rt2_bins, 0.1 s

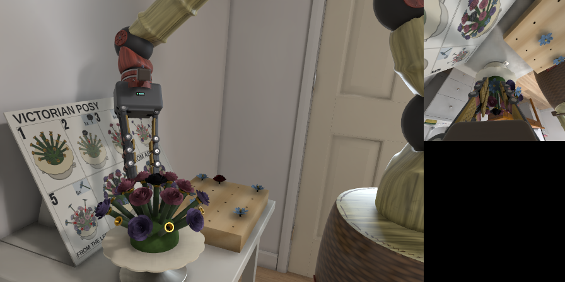R 568 42 163, -25 48 -84, -86 -51 -3, 29. Base. Camera 368 641 390, 11 -96 -25, -99 -14 7

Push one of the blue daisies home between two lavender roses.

0 128 128 128 128 128 128 179 128 128 128
